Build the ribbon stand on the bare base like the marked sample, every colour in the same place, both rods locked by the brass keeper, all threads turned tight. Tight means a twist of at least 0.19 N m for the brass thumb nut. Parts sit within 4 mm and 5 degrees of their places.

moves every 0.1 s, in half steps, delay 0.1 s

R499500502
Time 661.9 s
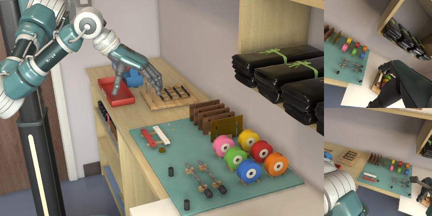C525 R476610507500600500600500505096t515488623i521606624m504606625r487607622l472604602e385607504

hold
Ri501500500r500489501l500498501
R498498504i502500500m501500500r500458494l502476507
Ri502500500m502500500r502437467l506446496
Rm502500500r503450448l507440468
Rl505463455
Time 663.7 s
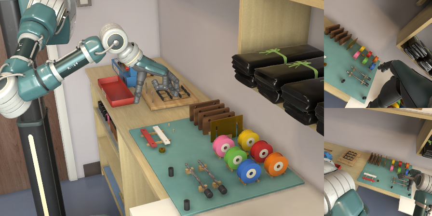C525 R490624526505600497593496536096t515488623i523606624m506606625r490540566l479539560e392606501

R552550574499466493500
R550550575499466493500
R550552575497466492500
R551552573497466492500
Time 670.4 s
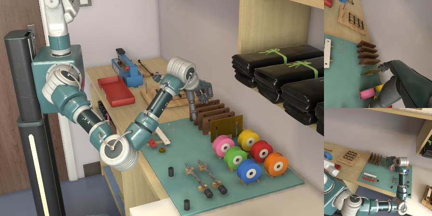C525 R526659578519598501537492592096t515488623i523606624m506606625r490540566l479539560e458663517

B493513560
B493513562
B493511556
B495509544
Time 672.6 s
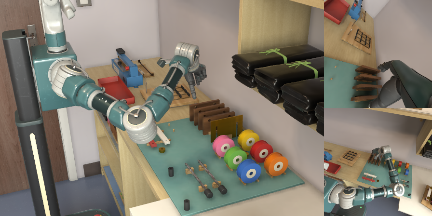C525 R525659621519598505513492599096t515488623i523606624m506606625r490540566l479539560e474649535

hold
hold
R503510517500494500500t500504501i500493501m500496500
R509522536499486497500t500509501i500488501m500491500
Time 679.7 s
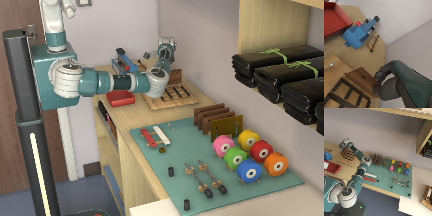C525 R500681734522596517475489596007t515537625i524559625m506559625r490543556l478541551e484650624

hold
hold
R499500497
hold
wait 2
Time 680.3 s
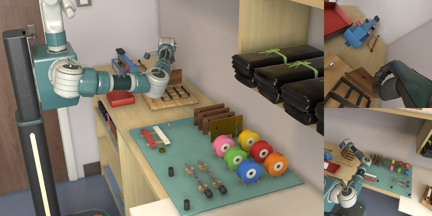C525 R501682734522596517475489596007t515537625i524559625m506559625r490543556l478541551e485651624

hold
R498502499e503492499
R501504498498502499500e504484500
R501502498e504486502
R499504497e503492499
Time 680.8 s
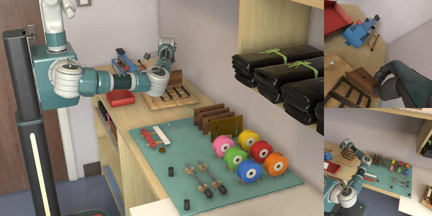C525 R501682734523596516475490596007t515537625i524559625m506559625r490543556l478541551e485649623

R499508497e503494499
R498508499e502494501
R496508498498500499500e500496500
R496506496497500496500e502494501
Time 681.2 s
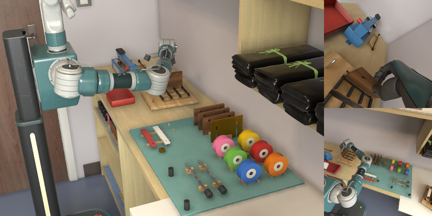C525 R501684733523596516475490596007t515537625i524559625m506559625r490543556l478541551e486647623

R496504496496500494500e503488499
R495504497496500494500
R495504497496500494500
R494506499496500494500
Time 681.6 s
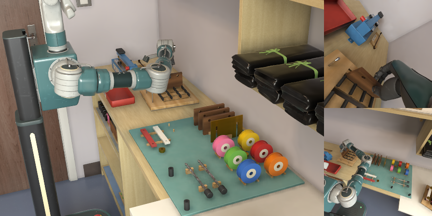C525 R501685733527595514475493597007t515537625i524559625m506559625r490543556l478541551e486645622

R496506500500500496500
R496506498503500499500
R496504496504500502500
R495500497
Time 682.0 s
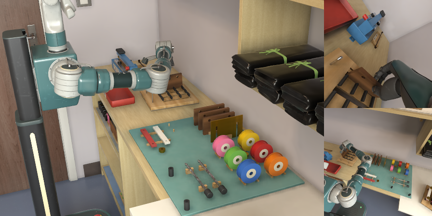C525 R500687732529595514475494597007t515537625i524559625m506559625r490543556l478541551e486646622

R494498499
R494500499
R494500499499500502500
R497502501498500504500
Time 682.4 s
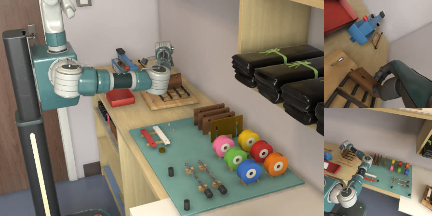C525 R500687732528595514475493597007t515537625i524559625m506559625r490543556l478541551e487646621

R499502502497500505500
R502504501497500505500
R502502501500500504500
R501502498503500504500
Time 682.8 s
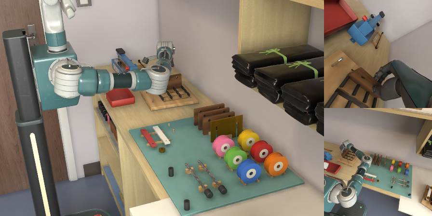C525 R500688732524596513475493597007t515537625i524559625m506559625r490543556l478541551e486647622

R500502500
R498504504498500499500e499488511
R496506507495500497500e496482516
R497506505e497488510
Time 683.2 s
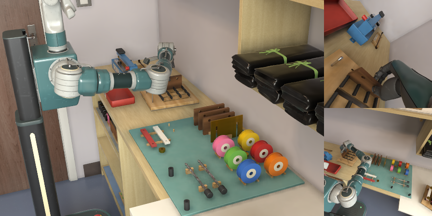C525 R500689733524596513475493597007t515537625i524559625m506559625r490543556l478541551e486646623

R497508501498500499500e499494506
R498508499e499498506
R497506501498500499500
hold
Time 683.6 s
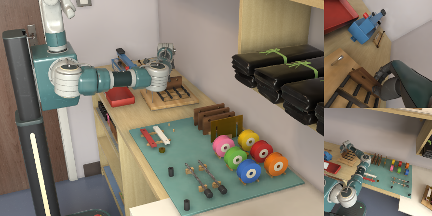C525 R500690733524596511475495597007t515537624i524559625m506559625r490543556l478541551e486644624

hold
Rt501510497i499495499
Rt500504499i500498500m500498500
R498504499t500499500i500501500m500501500
Rt500499500m500501500
Rt500498500i500502500m500502500
Rt500498500i500502500m500502500
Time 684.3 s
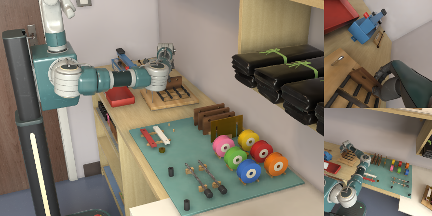C525 R500691733524596511475495597010t514535625i524560625m507560625r490543556l478541551e486644625

Rt500495500i500504500m500504500
Rm500503500r500499502l501498503
Rt501497500r500498506l500498505
Rr500498504l500499504
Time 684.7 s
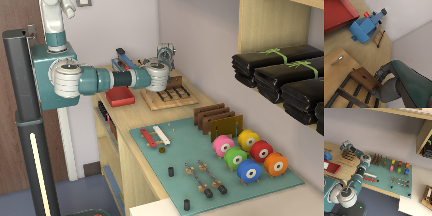C525 R500691733524596511475495597018t514531625i524564625m507564625r490543556l479541551e486644625

R498498499r500498506l500499505
R498484499r500499505
R499464497t500499500i500501500l501500503e504478502
R506458479m500501500r500500502e513470480
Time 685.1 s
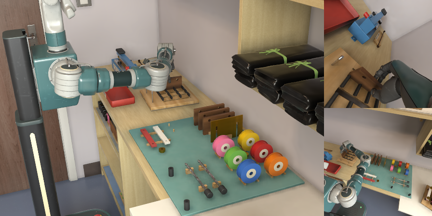C525 R500690733524596511475495597019t515530625i524564625m507565625r490540564l478539558e486644624

R516462454l500500501e521476459
R528476431499498502500l500500501e524492436
R536490415e524506422
R541498406500496500500e522510417
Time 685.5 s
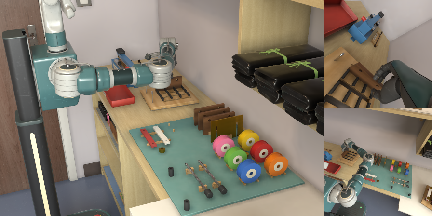C525 R503683727525596511475495597021t515529625i524565626m507565625r490540566l479539559e490639616

R541500406e517510414
R541500406500498500500e511508416
R538498407499498502500e506508418
R540498408e501508422
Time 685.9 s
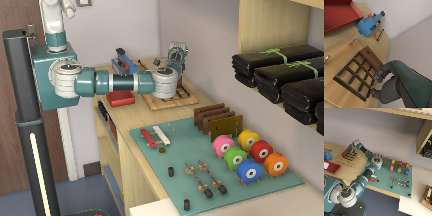C525 R512682707524596512473495596021t515529625i524565626m507565625r490540566l479539560e494641596

R540500408498496499500e497510427
R540500408e494506428
R540500408
R540498408499498502500
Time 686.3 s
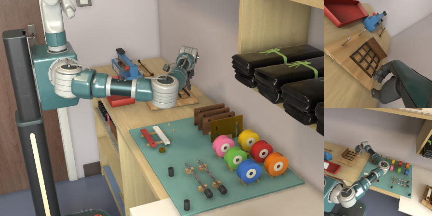C525 R522682686524596512471495596021t515529625i524565626m507565625r490540566l479539560e493642579

R540498408499496502500
R540500408
R542498409500498500500e484498447
R538498412500498500500
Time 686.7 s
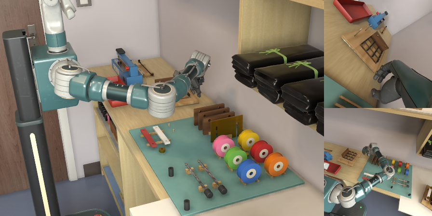C525 R532682663523596512469495595021t515529625i524565626m507565625r490540566l479539560e491644565

R535500417498498499500
R526504439
R516506463500498500500
R506506483
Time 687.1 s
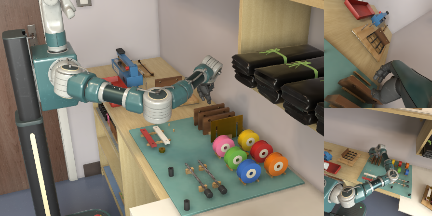C525 R540682645523596513468495595021t515529625i524565626m507565625r490540566l479539560e487644556

hold
R497498501
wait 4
R496498503
hold
hold
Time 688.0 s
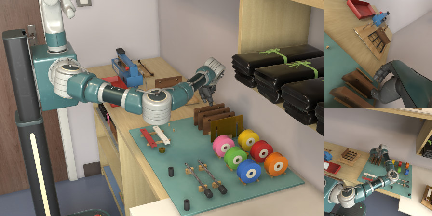C525 R541683643523596513467495594021t515529625i524565626m507565625r490540566l479539560e487644556

hold
R499514502
R500528500
R500530500500502500500
R498524499
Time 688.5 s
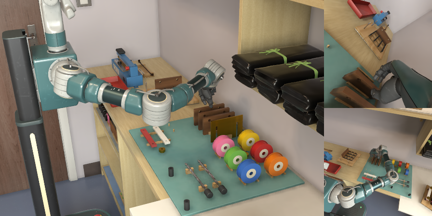C525 R541686643523596513467495594021t515529625i524565626m507565625r490540566l479539560e487646556

R498514499
hold
hold
Rt500504500i500497500m500497500
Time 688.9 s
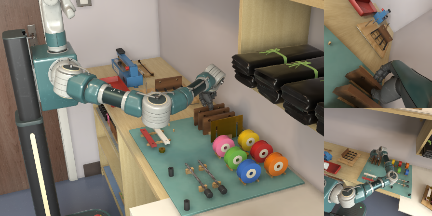C525 R542690643523596513468495595021t515529625i524565626m507565625r490540566l479539560e486647556

Rt500506500i500495500m500495500
Rt500506500i500494500m500495500
Rt500506500i500494500m500495500
Rt500505500i500494500m500495500
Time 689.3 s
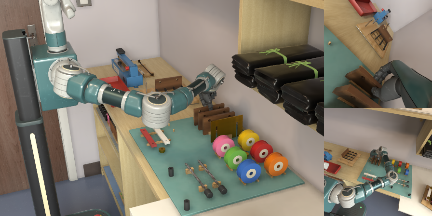C525 R542690643523596513468495595011t515534625i524560626m507561625r490540566l479539560e486647556

Rt500501500i500499500m500495500
Rt500506498i499497499m500499499
R497500501t501511496i499496498m499498498r500500498l500500498
Rt501515495i499494498m499496497r500500497l501500497
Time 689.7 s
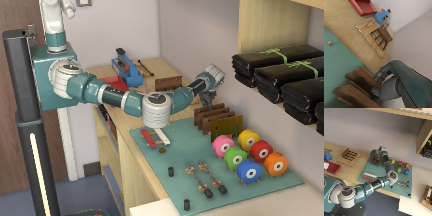C525 R542690643523596513468495595009t515535625i524558626m507559626r490540566l479539560e486647556

Rt501513496
Rm500494498r500500497l501501497
Rr500500497
Rl500500498
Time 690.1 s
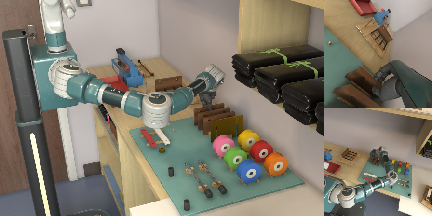C525 R542690643523596513468495595007t515536625i524558626m506559625r490540562l479540556e486647556

R497496501r500500497l500500498
R496482503
R493466510r500501497l500501498e504482502
R479468537502500501500e509484513
R467480564504502502500e509496522
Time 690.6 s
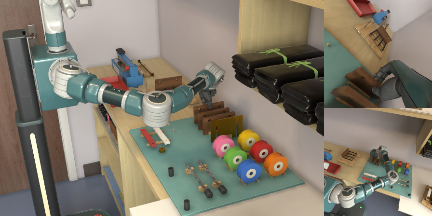C525 R541686644523596513468495595007t515536625i524558626m507559626r490540558l479540553e487646556

R458488582506502501500t502512496r499501499l500501499e512504533
R456490587508502502500e511504535
R456492587508502502500e513504540
R456492587508502502500i498493497r500501499l500500499e513504545
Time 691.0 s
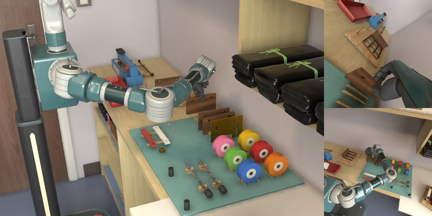C525 R534683660522596517469491595007t515536625i524558626m507559626r490542557l478541552e489645562

R455492589508504502500
R455490589508504502500
R453492588508502502500
R456492587508502502500
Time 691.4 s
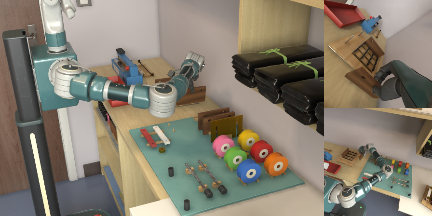C525 R524682679521595522472485595007t515536625i524558625m507559626r490542556l478541551e492646573

R456494587508502502500e508496560
R456492587508502502500
R456490587508502502500
R454492586508504502500
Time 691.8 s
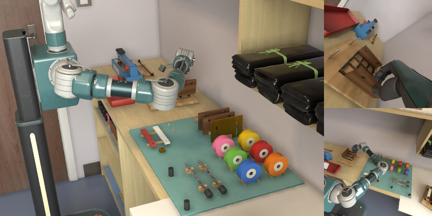C525 R516680696519595526473480594007t515536625i524558625m507559626r490542556l478541551e493645585

R457494584506504501500
R463496573506502501500
R472504551e495500540
R485514526503500499500
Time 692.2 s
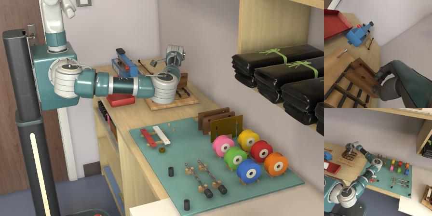C525 R506679717518593531476474593007t515536625i524558625m507559626r490542556l478541551e493646600

R493510510503500499500
hold
hold
hold
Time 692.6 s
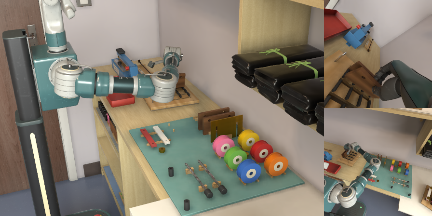C525 R505681720518593532476473593007t515536625i524558625m507559626r490542556l478541551e492646602

hold
R500502500
R501504498501502498500
R501504498502502496500t501512496i499494498m499494497r500501500
R499504497500500496500
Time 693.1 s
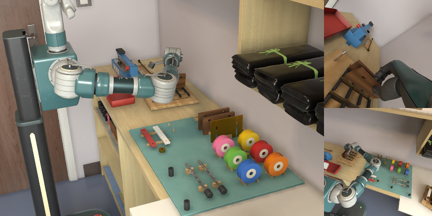C525 R505682720519593532476472593007t515536625i524558625m507559626r490542556l478541551e492647602

R498506499
R497508501
R496508498
R497504496
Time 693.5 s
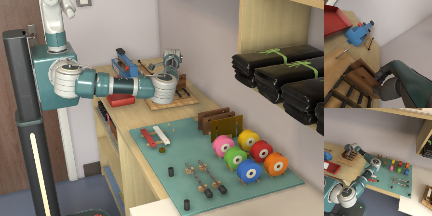C525 R505683720521592532476473593007t515536625i524558625m506558625r490543556l478541551e492647601

R500502496
hold
R496500503495500497500
R493500510487500495500
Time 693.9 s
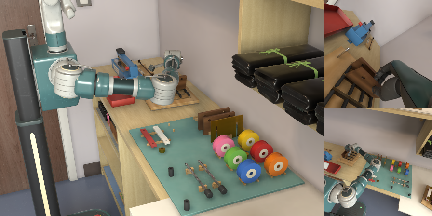C525 R506684719521592532476473593007t515536625i524558625m506558625r490543556l478541551e492648600

R491500513481502493500
R492502512484502492500
R494500508488500492500
R494500508490500493500
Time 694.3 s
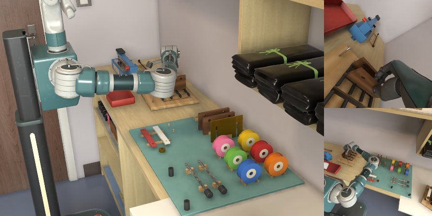C525 R505685721526594521475485596007t515536625i524558625m506558625r490543556l478541551e492643606

R495502506490502493500
R493506505492500494500
R494506504496500496500
R496506500501500498500
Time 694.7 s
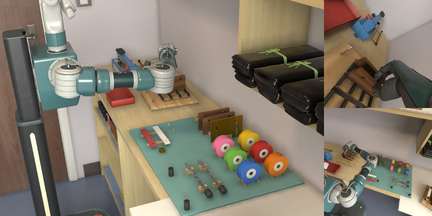C525 R504686722530594515475493596007t515536625i524558625m506558625r490543556l478541551e491641610

R495504497504500500500
hold
R494500499
R492500498
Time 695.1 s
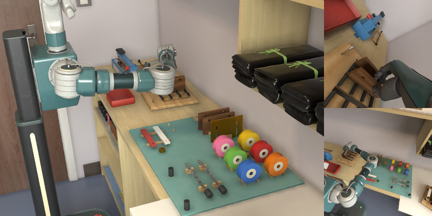C525 R503686721530594517475491596007t515536625i524558625m506558625r490543556l478541551e491642609

R491500500499500502500
R496502500498500504500
R499502502498500504500
R501502503497500505500
